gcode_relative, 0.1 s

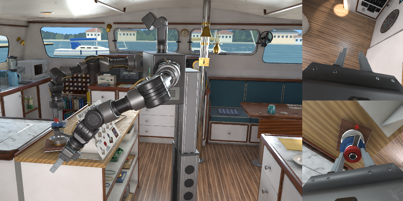R 674 -186 189, -1 0 -100, -58 81 0, 49. L 591 499 191, 63 -11 -77, -17 -99 0, 37. Camera 403 1560 707, -18 -96 -23, -98 18 1

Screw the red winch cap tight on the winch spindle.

T1 G91 G1 X-0.1 Y0.0 Z0.0 A0.1 B-0.2 C-11.8 S44.5
